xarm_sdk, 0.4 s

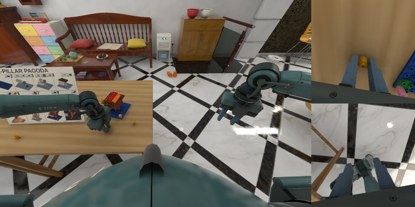R 358 -307 145, -1 0 -100, -45 -89 0, 39. L 404 249 19, 0 -1 -100, 98 -18 1, 20. Base. Head -1 46. Camera 110 -2 509, 69 -2 -72, -3 -100 0
right.set_servo_cartesian([358.0, -307.4, 145.1, 179.8, 0.2, -26.6])
right.set_gripper_position(298)
left.set_servo_cartesian([404.4, 248.8, 18.7, 179.7, 0.3, 79.5])
left.set_gripper_position(152)
base.move(0.0, 0.0, 0.0)
head.move(-1.5, 46.0)

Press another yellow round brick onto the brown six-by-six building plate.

right.set_servo_cartesian([357.9, -307.3, 145.3, 179.8, 0.2, -26.6])
left.set_servo_cartesian([404.8, 248.9, 24.8, 179.6, 0.3, 79.0])
left.set_gripper_position(0)
base.move(0.0, -0.2, 0.0)
